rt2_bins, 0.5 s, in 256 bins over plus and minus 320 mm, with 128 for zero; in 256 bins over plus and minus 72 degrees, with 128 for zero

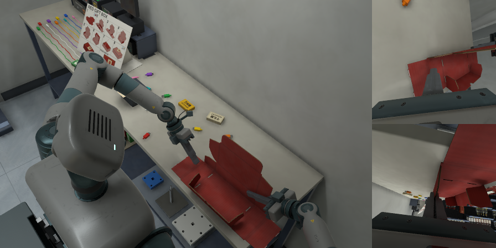R 600 -82 896, 0 86 -50, -100 -1 0, 3. L 550 187 883, 11 -59 -80, -3 -81 59, 0. Base. Camera -39 -393 1988, 46 51 -73, 74 -67 1

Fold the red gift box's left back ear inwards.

0 128 128 128 128 128 128 254 148 122 127 132 117 132 255 128 128 128
